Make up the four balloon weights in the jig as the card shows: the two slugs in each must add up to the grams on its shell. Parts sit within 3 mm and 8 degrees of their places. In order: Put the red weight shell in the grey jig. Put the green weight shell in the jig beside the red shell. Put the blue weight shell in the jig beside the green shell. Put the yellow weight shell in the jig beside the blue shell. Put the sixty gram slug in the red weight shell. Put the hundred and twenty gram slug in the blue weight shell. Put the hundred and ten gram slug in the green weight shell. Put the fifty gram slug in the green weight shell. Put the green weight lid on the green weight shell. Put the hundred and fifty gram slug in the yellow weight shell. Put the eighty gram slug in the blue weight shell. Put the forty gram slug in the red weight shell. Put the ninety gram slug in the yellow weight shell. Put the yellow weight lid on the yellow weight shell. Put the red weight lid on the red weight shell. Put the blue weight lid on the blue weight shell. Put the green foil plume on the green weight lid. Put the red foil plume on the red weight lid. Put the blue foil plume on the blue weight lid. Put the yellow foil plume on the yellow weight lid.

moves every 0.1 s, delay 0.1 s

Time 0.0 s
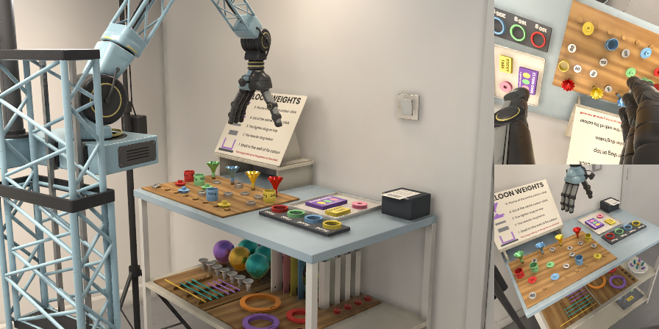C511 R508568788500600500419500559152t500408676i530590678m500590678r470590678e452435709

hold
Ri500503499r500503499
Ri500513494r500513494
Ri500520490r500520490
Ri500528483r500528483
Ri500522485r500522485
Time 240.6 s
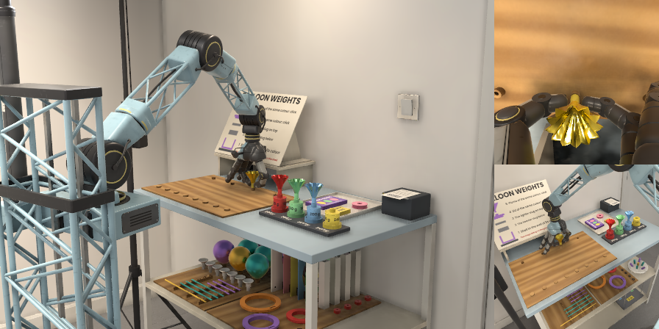C511 R505638824500600500437500578018t500475658i530619662m500516660r470621660e462507737

Rm500495500
Rt500504500m500495500
Rt500499500m500499500
Rt500501499i500504496m500497498r500503497
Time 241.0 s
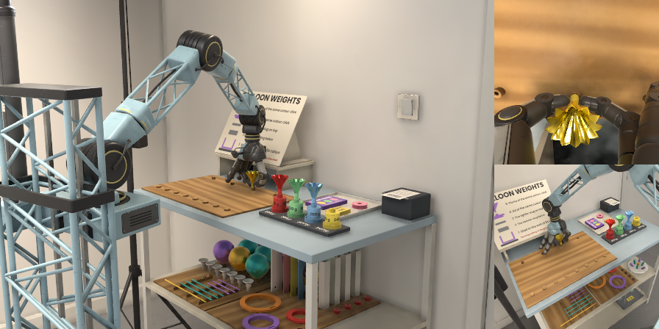C511 R505638824500600500437500578011t500478658i530619662m500513661r470621660e462507737

Rt500503498i500501499m500494496r500499501
Rt500505498i500496503m500493496r500495504
Rt500504498i500494504r500492506
R500497500t500505498i500494504m500493497r500492506
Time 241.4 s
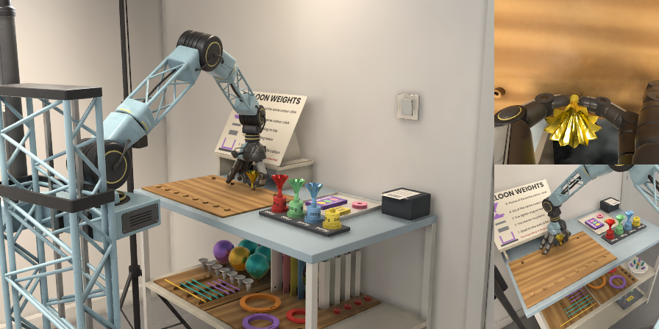C511 R505638824500600500437500578010t500479657i530612667m500512659r470616665e462507737

R500494500i500497502r500492506
R501490499r500492505
R502487496500501500500i500503498m500492496r500495503
R506484488500503500500
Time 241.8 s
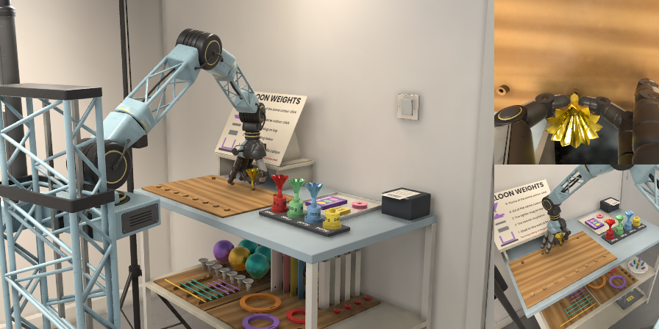C511 R506634824500600500438500578009t500479657i530605672m500512660r470606671e461504735

R510482479500504500500i500503498r500496502
R515480469500507500500
R519480461500509500500r500495503
R522478456500510500500r500495502
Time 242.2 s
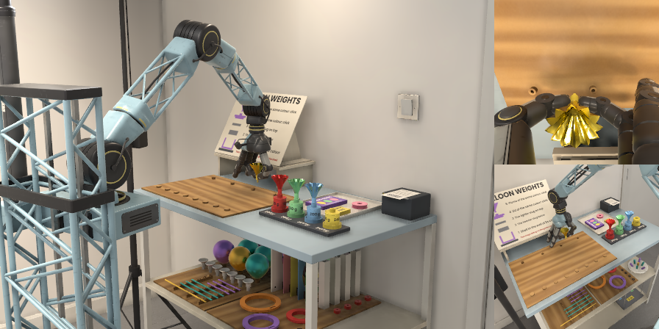C511 R511626811500600500446500584009t500479657i530605672m500512660r470602673e461496726

R524477454499510500500
R523477454499510501500
R522477455500511501500r500496502
R523477454500511500500
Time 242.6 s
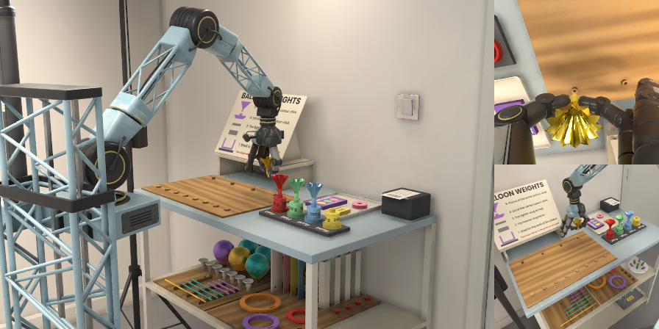C511 R521616791500600501460499592009t500479657i530605672m500512660r470598675e460487713

R523478454499510500500
R523479454499510500500
R524480454499510500500
R523481454499510501500
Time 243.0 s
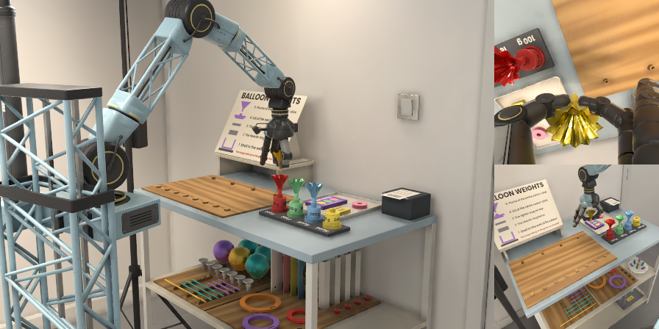C511 R531607771501600500474500597009t500479657i530605672m500512660r470595677e457480702

R523484454499511501500
R523486454500511500500
R523488454500510500500
R523491454499510500500
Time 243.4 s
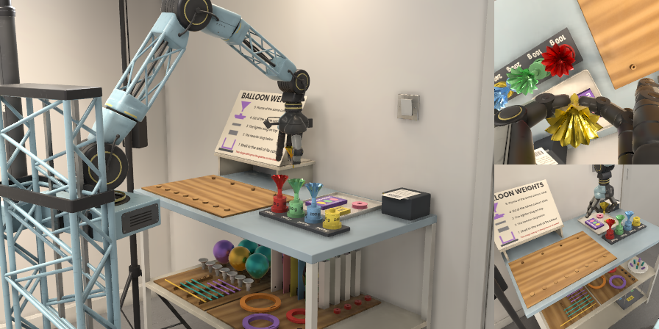C511 R541600751500600501490499600009t500479657i530605672m500512660r470595677e457477693

R523494455499511500500
R522498454499511500500
R523501453500510500500
R523506454500510500500
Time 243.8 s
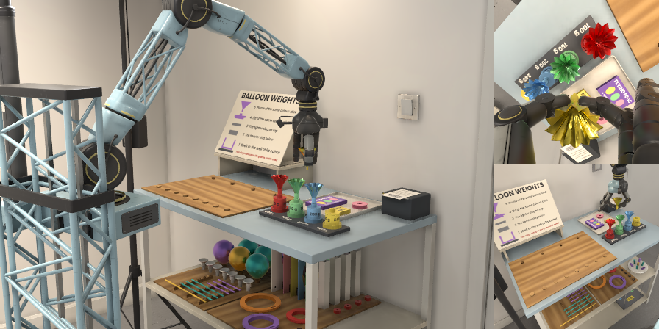C511 R551599730500600500506500600009t500479657i530605672m500512660r470595677e458476686

R523510454499510500500
R523515455499510500500
R523519455500511499500
R520523459500510499500
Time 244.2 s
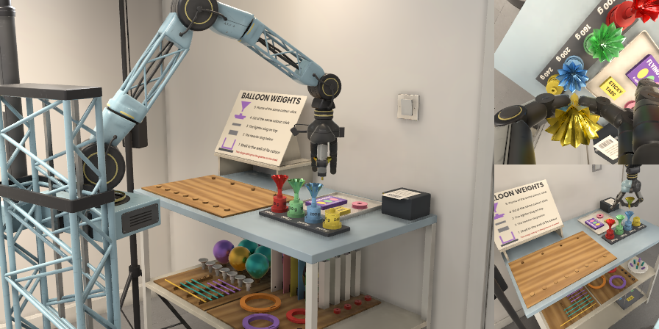C511 R561605710500600500522500598009t500479657i530605672m500512660r470595677e465479681

R516525465500508500500
R512524476500505500500
R507520486499503499500
R503511494
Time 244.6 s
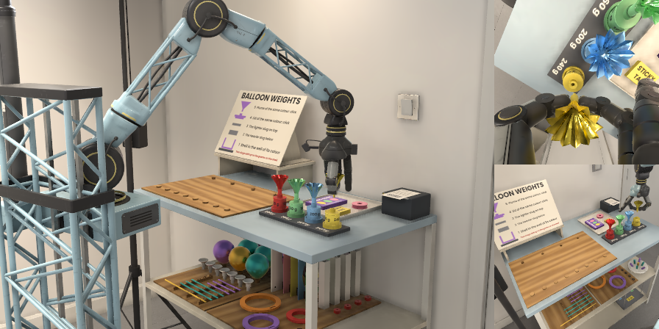C511 R566616699500600500530500595009t500479657i530605672m500512660r470595677e471483679

hold
R500500499500500500500
hold
hold
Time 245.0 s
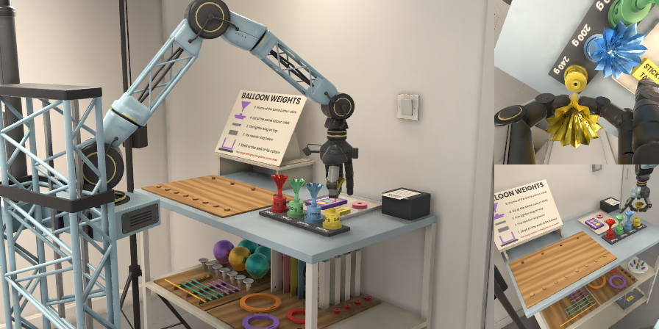C511 R567616698500600499531500595009t500479657i530605672m500512660r470595677e472483679

R498504501
R496509502501500500500
R496511502
R496510501
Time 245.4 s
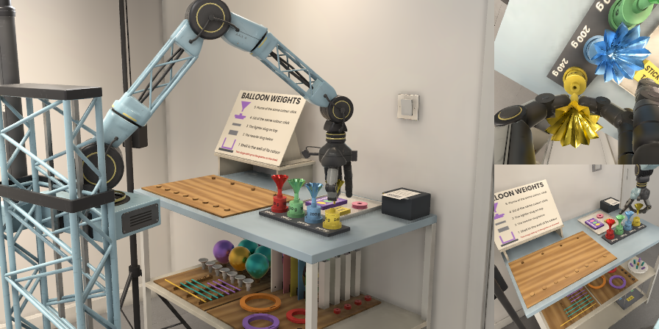C511 R565620699500600500531500595009t500479657i530605672m500512660r470595677e472484679

R497508501
R499507501
R500506500
R500505500
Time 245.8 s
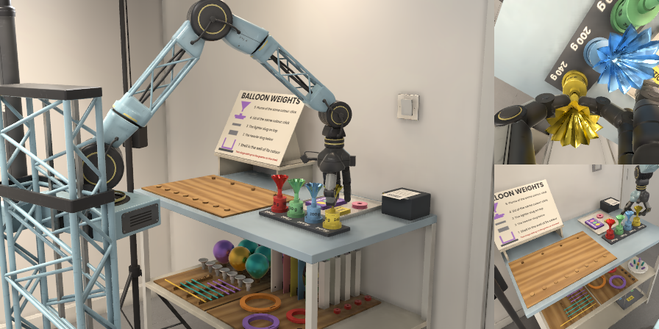C511 R565623699500600500531500595009t500479657i530605672m500512660r470595677e474485679

R500503500
hold
hold
R500503500t500506498m500490495r500501499
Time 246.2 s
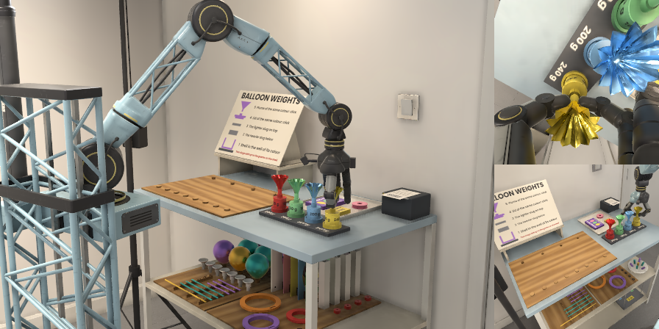C511 R565624699500600500531500595009t500479657i530605672m500512660r470595677e474485679

R500507500t500509495i500504497m500485491r500503498
R500509500t500511494m500482489r500502499
R499509500500500501500t500511495i500503498r500501500
Rr500499501
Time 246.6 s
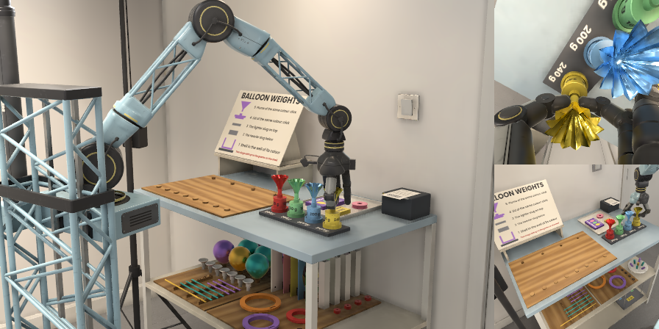C511 R565625699500600500531500595008t500480656i530605672m500511658r470597675e475486680

Rm500482491r500498501
R500502500
R500498500
R500494500
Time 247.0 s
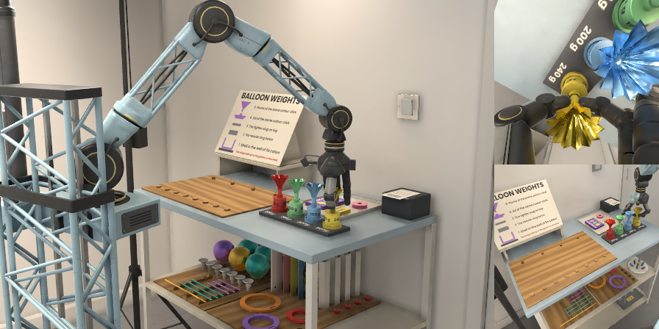C511 R565625699500600500531500595008t500480656i530606672m500511659r470595676e475486679

R500491500
hold
hold
hold
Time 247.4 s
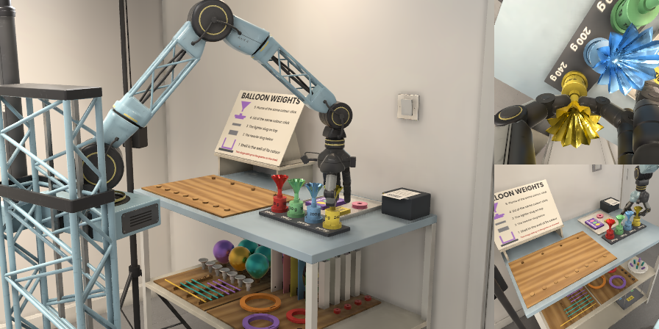C511 R565623699499600500531500595008t500480657i530606672m500511660r470595676e474485679

hold
R499502500
R499506500499501499500
R500505500
hold
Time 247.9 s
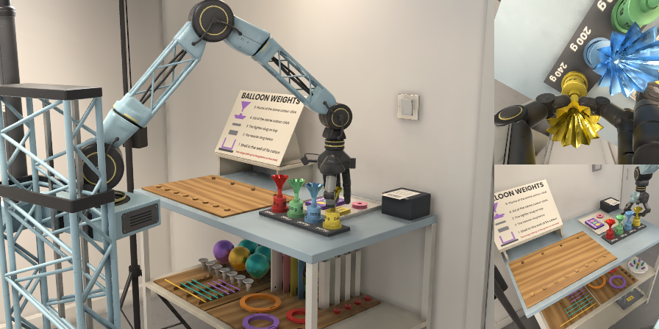C511 R565625700500600500532500595008t500480657i530606672m500511660r470595676e474486680

hold
Rt500508496i500502499m500486492
Rt500503499i500501500m500495498
Rt500499500m500499500
Rm500501500
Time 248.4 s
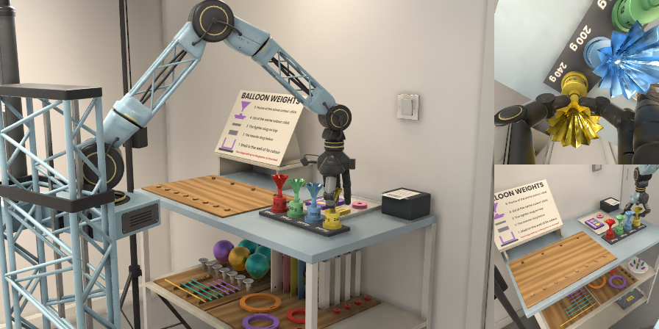C511 R565625699500600500532500595009t500480657i530607671m500512660r470595676e474486680

R500501500t500499500
Rm500501499
Rt500497500m500503500
Rt500493501i500507496m500509500r500510495
Rt500489500i500508495m500513500r500517491
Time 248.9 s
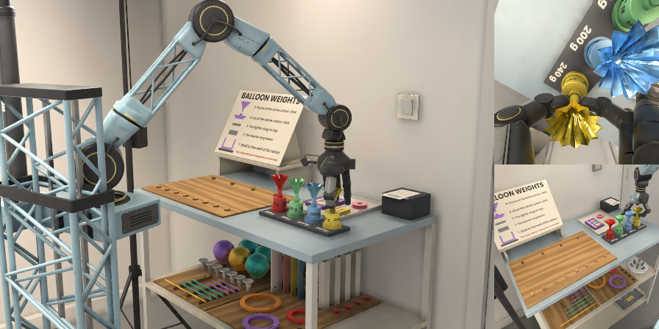C511 R565625699500600500532500595015t500477657i530605672m500514660r470595676e474486680

Rt500487502i500513490m500513500r500519489
Rt500489501i500513489m500512500r500516489
Rt500490507i500511491m500511503r500511491
Rt500490511i500507494m500512507r500509492
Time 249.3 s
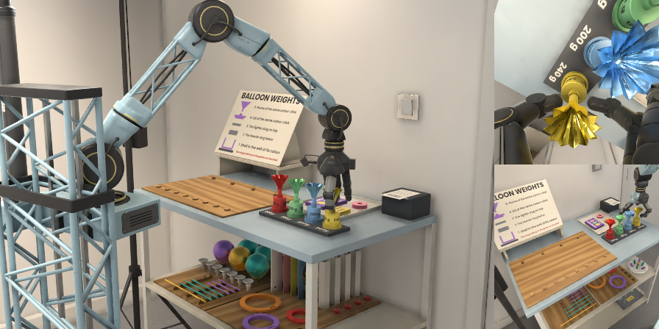C511 R565625699500600500532500595042t500464659i530619662m500529660r470616664e474486680

Rt500490513m500510510r500507494
Rt500494508m500507508
Rt500496504i500501499
Rt500499500
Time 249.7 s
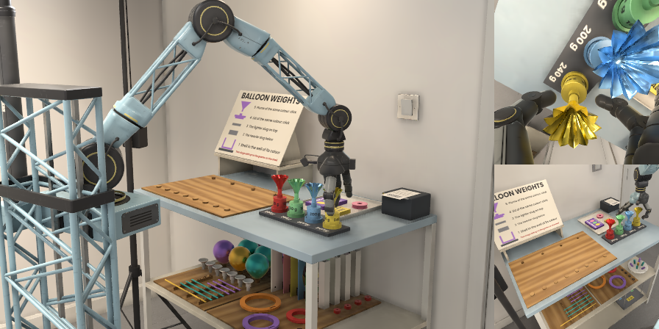C511 R565625699500600500532500595066t500453672i530624657m500542671r470625657e474486680

Rt500502498
hold
Rt500504496
R500499500t500502498
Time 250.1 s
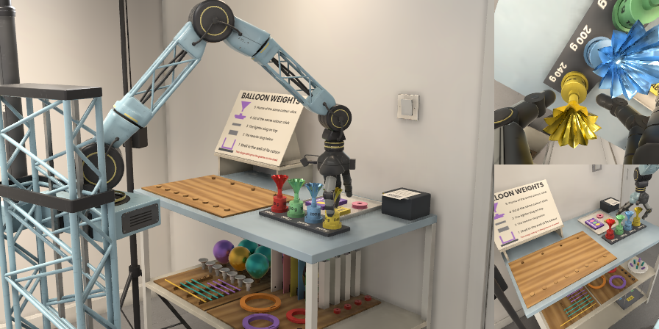C511 R565625699500600500532500595064t500454671i530625657m500542671r470625657e474486680

R500495500
R499489500
R499480500
R499473500
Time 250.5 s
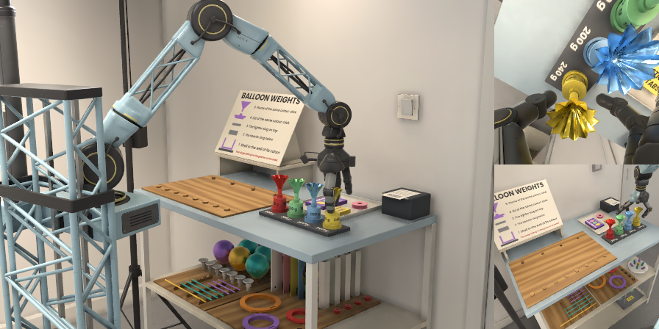C511 R565620699500600500532500595063t500456669i530625657m500542671r470625657e472484680

R495467499
R490465497
R485464495
R481467494
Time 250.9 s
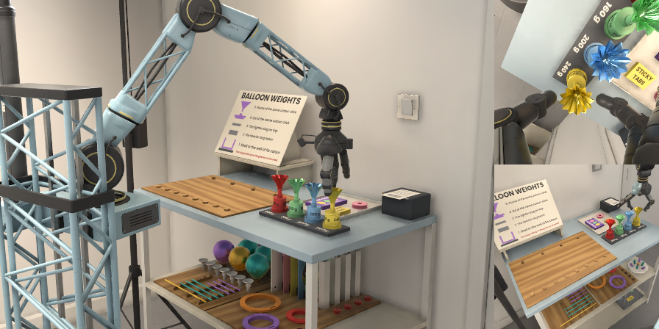C511 R561605698501600500532500595063t500456669i530625657m500542671r470625657e463477677

R479471494
R479474494
R482479495500500501500
R487484496
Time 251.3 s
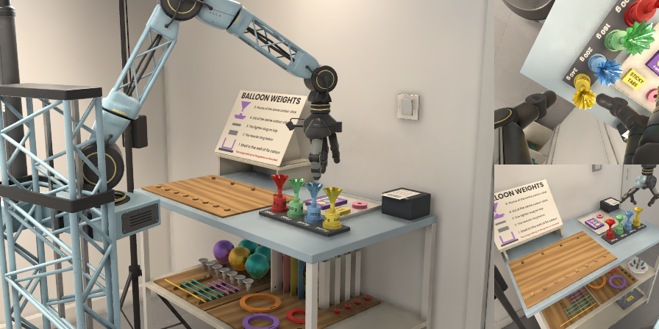C511 R552594696501600500532500595063t500456669i530625657m500542671r470625657e452470674

R494492498
hold
hold
hold
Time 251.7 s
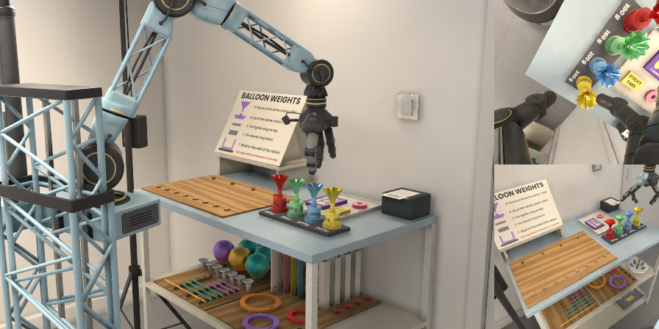C511 R550592695500600500532500595063t500456669i530625657m500542671r470625657e450469674

R499500500
hold
hold
hold
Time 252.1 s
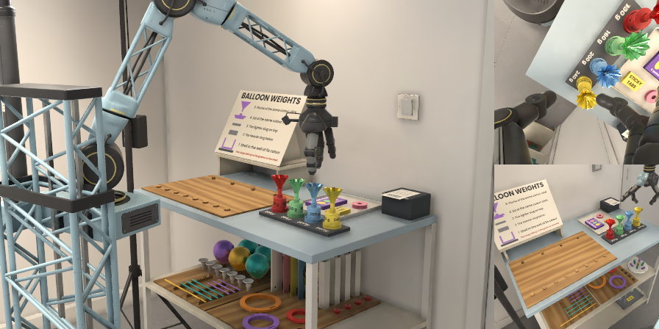C511 R550592695500600500532500595063t500456669i530625657m500542671r470625657e450469674

hold
hold
hold
hold
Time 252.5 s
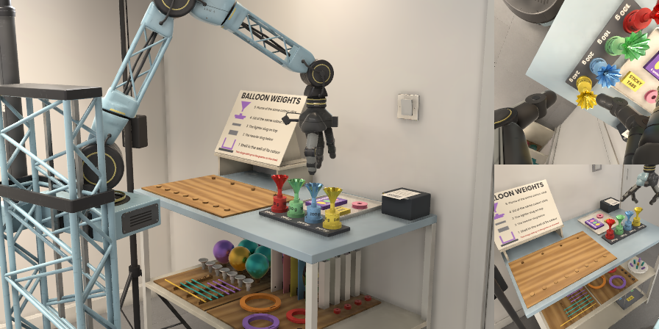C511 R550592695500600500532500595063t500456669i530625657m500542671r470625657e450469674

done
